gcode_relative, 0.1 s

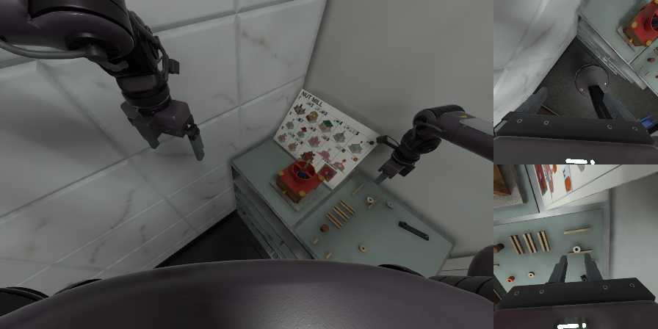R 448 -552 156, -7 -4 -100, 52 -85 0, 33. L 394 148 441, 0 0 -100, -34 -94 0, 110. Base. Camera 128 -5 744, 57 -2 -82, -4 -100 0

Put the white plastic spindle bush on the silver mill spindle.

T1 G91 G1 X-6.1 Y-4.5 Z-21.5 A-0.4 B0.7 C0.0 S32.8
